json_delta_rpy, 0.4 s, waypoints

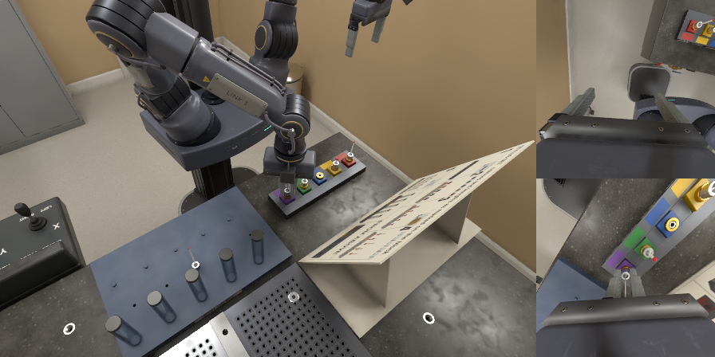R 444 -115 63, 0 0 -100, 77 64 0, 14. L 311 301 239, 0 0 -100, 0 -100 0, 110. Base. Camera 762 -464 664, -48 43 -77, 67 74 0

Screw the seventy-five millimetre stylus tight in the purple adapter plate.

{"right": {"position": {"x": 0.5, "y": -0.5, "z": -0.5}, "rotation": {"roll": 0.0, "pitch": 0.2, "yaw": -50.6}, "grip": 0.00}, "left": {"position": {"x": 0.0, "y": 0.0, "z": 0.1}, "rotation": {"roll": 0.0, "pitch": -0.1, "yaw": 0.0}}}
